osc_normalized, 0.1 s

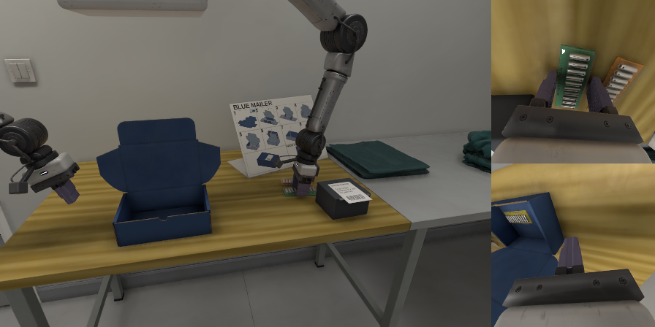R 93 -222 130, -1 34 -94, 2 -94 -34, 0. L -13 444 18, -2 -14 -99, -99 14 0, 53. Base. Camera 775 89 480, -90 19 -40, 21 98 -1

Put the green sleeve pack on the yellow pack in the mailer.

[0.000, 0.000, 0.000, 0.000, 0.000, 0.000, 0.99, -0.001, -0.003, -0.003, 0.000, 0.000, 0.000, -0.04, 0.000, 0.000, 0.000]
